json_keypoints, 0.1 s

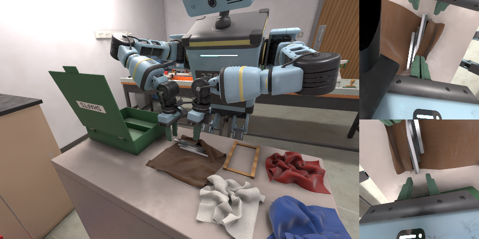R 420 -116 35, -1 1 -100, 100 -7 -1, 35. L 418 0 59, 6 -11 -99, -99 8 -7, 2. Base. Camera 946 226 420, -78 -44 -44, -47 88 -5
{"right": {"points": [420.8, -116.6, 155.1, 392.7, -113.9, 35.3, 447.1, -117.6, 34.9]}, "left": {"points": [410.1, 13.5, 178.2, 406.9, 0.9, 58.4, 428.4, -0.7, 60.0]}, "base": [0.0, 0.0, 0.000]}

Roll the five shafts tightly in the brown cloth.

{"right": {"points": [420.7, -116.4, 156.6, 390.4, -114.5, 36.8, 449.9, -118.5, 36.5]}, "left": {"points": [418.4, 13.9, 172.8, 416.1, 3.5, 52.8, 436.0, 2.0, 54.3]}}
